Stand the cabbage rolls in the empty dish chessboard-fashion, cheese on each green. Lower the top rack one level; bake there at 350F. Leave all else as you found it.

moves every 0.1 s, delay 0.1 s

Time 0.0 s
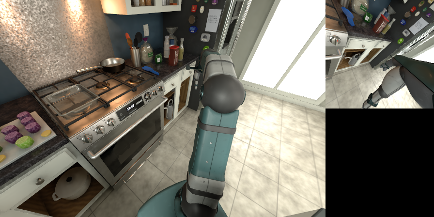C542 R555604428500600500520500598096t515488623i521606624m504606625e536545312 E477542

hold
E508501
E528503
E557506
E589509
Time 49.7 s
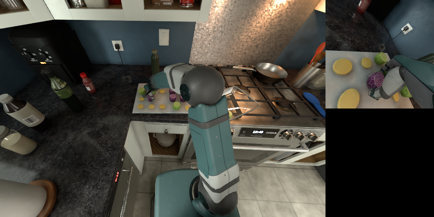C550 R479649400509599505447500585031t515514625i515576625m506543574e524549306 E500550

Rt500504500i500496500m500500499
Rt500506499i501494499m500500497
hold
Rt501508499i501493499m500500497
Rm500500497
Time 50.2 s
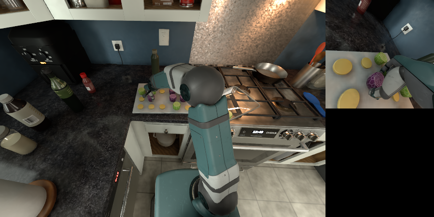C550 R479649400509599505447500585029t515515624i515575625m506543571e524549306 E500550

Rm500500497
R500497500m500500497
R500482500
R501464500t500506500m500500497
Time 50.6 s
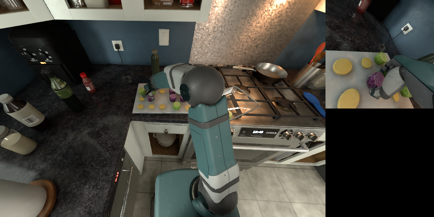C550 R479648400509599505447500585028t516516624i515574625m506543568e524549306 E500550

R502451499
R506447498500501500500
R519455495500503500500t500507499i500493499m500501499
R535466490500505500500
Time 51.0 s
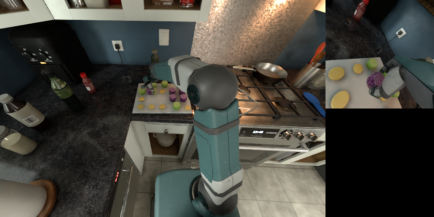C550 R481627399509599506448500585026t516517624i515574625m506543565e529542296 E500550

R546482486500507500500
R552494485500509500500
R554500485499510500500
R555500485499510499500
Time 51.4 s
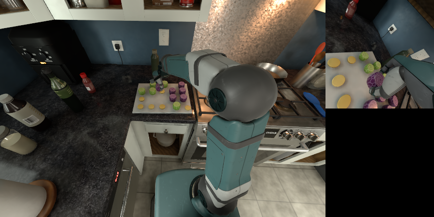C550 R498621394509599505456499590026t515518624i515573625m506544564e535538288 E500550

R556500485500510499500
R557501484500511499500
R557501484500511500500
R556501485500512500500
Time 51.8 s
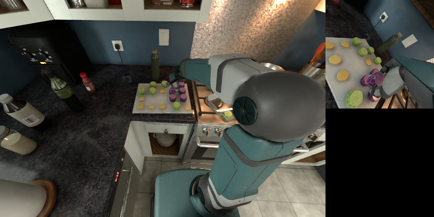C550 R523621386510599503473500596025t515518624i515573625m506544564e542534275 E500550

R557501485499512500500
R557501485499513499500
R558500485500513499500t500506499i501493499
R558500484500513499500
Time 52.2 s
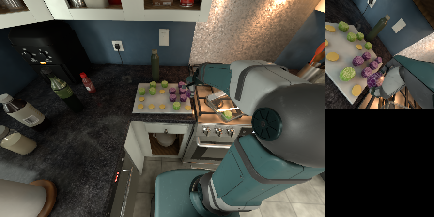C550 R546621379510600501491500600025t515518624i515572625m506544564e544533268 E500550

R558501484499514499500
R558501484500514500500
R558501484500514499500
R557502484500514499500
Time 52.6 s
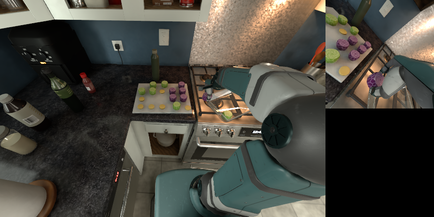C550 R566621373510600499509500600025t515518624i515572625m506544564e545533265 E500550

R548509487500511499500
R536516490499508499500
R521513494499505500500
hold
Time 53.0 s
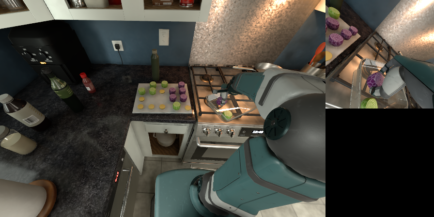C550 R585625368510599497525500597025t515518624i515572625m506544564e546533267 E500550

hold
hold
hold
hold
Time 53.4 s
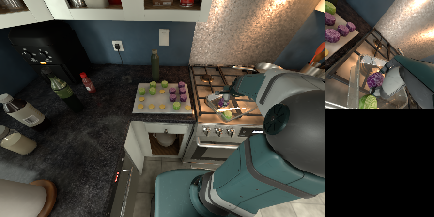C550 R587626367510599497527500596024t515519624i515572625m506544564e547533268 E500550

hold
R500512500
R500524500
R500526500
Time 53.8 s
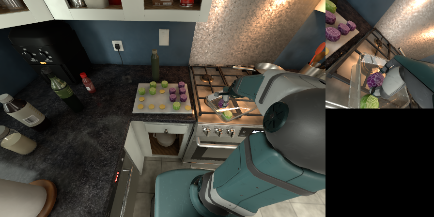C550 R587630367510599497527501596024t515519624i515572625m506544564e547534269 E500550

R500521500
R500516500
R500512500t500505500i500496500
R500507500t500502500i500498500
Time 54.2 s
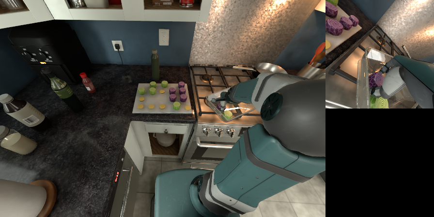C550 R587638367510599497527501596024t515519624i515572625m506544564e549534274 E500550

Rt500499500i500501500
Rt500497500i500503500
Rt500495500i500505500
Rt500495500i500507500m500499504
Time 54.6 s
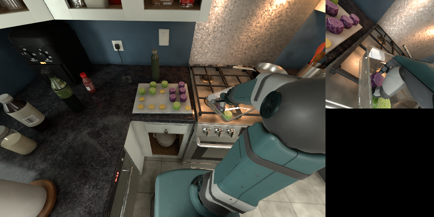C550 R587639367510599497527500596028t515516624i515574625m506544564e550534275 E500550

Rt500497500i500505500m500499507
Rt500499500m500499507
Rm500500505
Rm500500503
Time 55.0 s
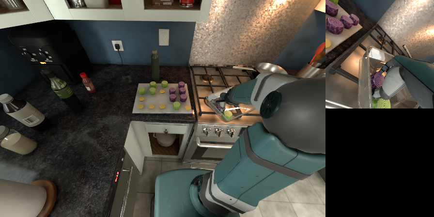C550 R587639367510599497527500596034t515513624i515580625m506543571e550534275 E500550

hold
Rm500500501
hold
R500497500
R500482500
R497466501500499500500t500497500i500504500
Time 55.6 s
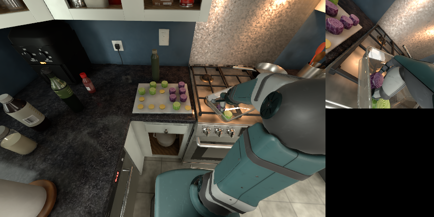C550 R587636367510599497527500596034t515513624i515580625m506543574e549534273 E500550

R483463506500496500500m500500501
R468470513501493501500t500497500
R456485518501491502500
R449498520500489502500
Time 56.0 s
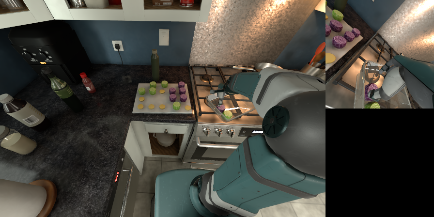C550 R578624371509600499520500598038t515510624i515584625m506543574e546533268 E500550

R446504521500489502500
R445506521500489502500
R444506521501489502500
R444505522501490503500
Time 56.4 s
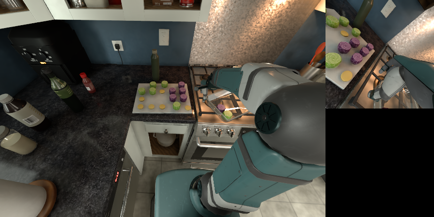C550 R553626381507600500501500600039t515510624i515584625m506543574e545534273 E500550

R444505522500491503500
R444506521500491503500
R443506521500491502500
R443506521500491502500
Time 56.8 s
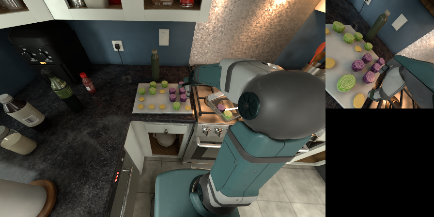C550 R531628390504600500488500599039t515510624i515584625m506543574e542536283 E500550

R444506521500492502500
R444505521500493503500
R444505521500493503500
R444506520500493502500
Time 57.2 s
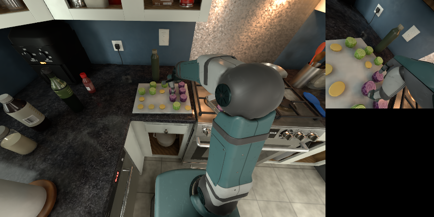C550 R508630399501600500476501597039t515510624i515584625m506543574e536540294 E500550

R444506521500494502500
R445506521500494502500
R445506521500495502500
R446506520500495503500
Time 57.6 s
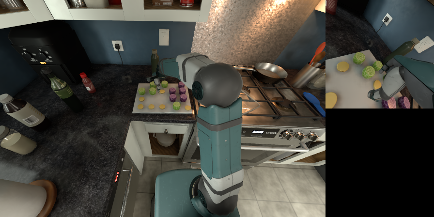C550 R488632407499600499468501595039t515510624i515584625m506543574e530545302 E500550

R446507520500496503500
R448510519500496502500
R461520515500497502500
R475529509
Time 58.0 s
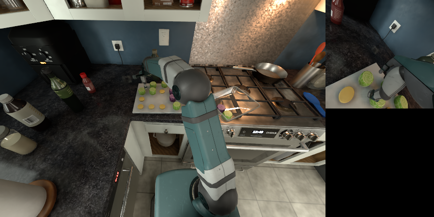C550 R465637415496600497462501593039t515510624i515584625m506543574e518558315 E500550

R488521504
R496508501
hold
hold
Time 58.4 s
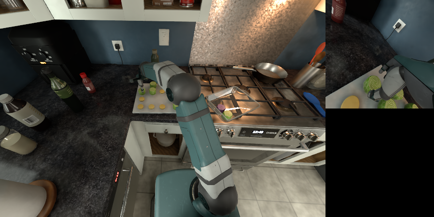C550 R461642417495600497462500593039t515510624i515584625m506543574e516561318 E500550

hold
R501507500
R501513500
R501516500
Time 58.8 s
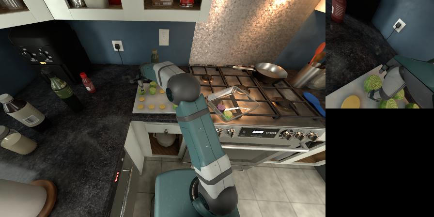C550 R461644417495600498462500593039t515510624i515584625m506543574e516561318 E500550

R500514500
R500508500
hold
hold
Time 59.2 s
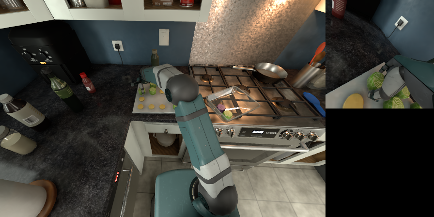C550 R462649417495600498462500593039t515510624i515584625m506543574e515563319 E500550

Rt500506500i500495500
hold
Ri500495500
Rt500504500i500495500
Rt500503500i500495500
Rt501500500i500499500
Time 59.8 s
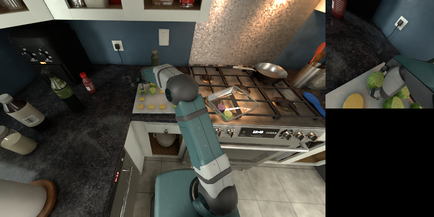C550 R462649417495600498462500593030t515515624i515578625m506543574e515563319 E500550

Rt501504500i501496500m500500498
Rt501506499i501494499m500500497
Rt500507499i501493499m500500497
Rt500507499i500493499m500500497
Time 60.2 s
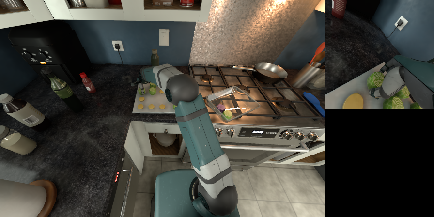C550 R462649417495600498462500593029t515516624i515576625m506543572e515563319 E500550

Rm500500497
Rm500500497
Rm500500497
R500497500
R500481500t500507499i501493499m500500497
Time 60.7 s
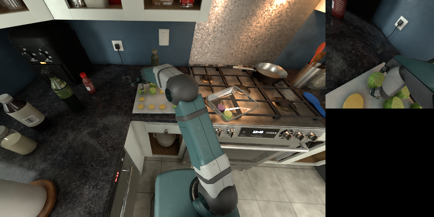C550 R462649417495600498462500593027t515517624i515575625m506543568e515563319 E500550

R500464500
R502451499
R506448498m500501499
R520455494500502500500
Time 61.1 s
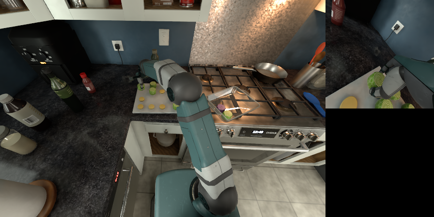C550 R462636417495600498462500593026t515518624i515574625m506543565e517559316 E500550

R535466489500504500500
R547481486500506500500
R552494484500507500500
R553500484499508500500
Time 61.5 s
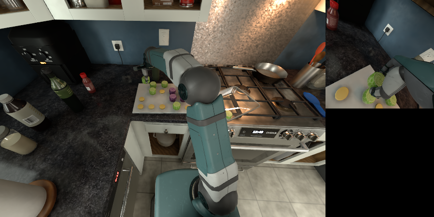C550 R475621413495600499468499595026t515518624i515574625m506544565e524550308 E500550

R554501484499508500500
R555501484499508499500
R556500484499509499500
R556500484500510500500
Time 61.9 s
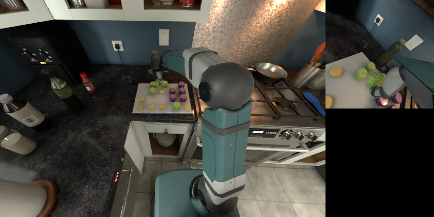C550 R497621405495600499479500598026t515518624i515573625m506544565e533542297 E500550

R556500484500510500500
R556500484499510499500
R556500485499510499500
R556500485500511499500
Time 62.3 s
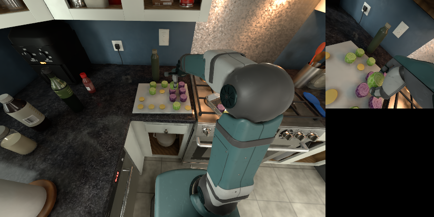C550 R523621397494600500496500600025t515518624i515573625m506544565e541537286 E500550

R556500484500511500500
R556500484500512500500
R557500484499512499500
R557500484499512499500t501506500
